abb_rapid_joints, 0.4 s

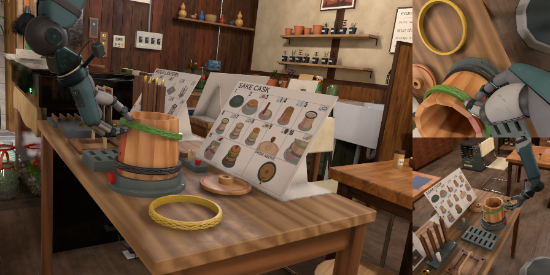R joints -29 65 139 -63 171, 400 180 181, 80 55 -25, -15 -22 -96, 11, tips 33 50 120, 21 77 126, 4 73 127. Torso joints 890. Base. Camera 360 -691 323, 26 94 -20, 96 -25 9
MoveAbsJ [-29.3,65.3,139.3,-63.2,171.4], vmax, fine, tool0;
g_MoveTo 10.7;
Set_thumb [33.0,49.7,119.9];
Set_index [20.8,77.4,126.4];
Set_middle [3.5,73.4,127.4];
Set_torso [889.6];
Set_base [0.0,0.0,0.0];

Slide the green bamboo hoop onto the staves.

MoveAbsJ [-29.4,65.6,139.1,-63.4,171.4], vmax, fine, tool0;
g_MoveTo 13.1;
Set_thumb [37.7,49.2,119.6];
Set_index [20.8,76.2,126.4];
Set_middle [3.5,79.5,126.5];
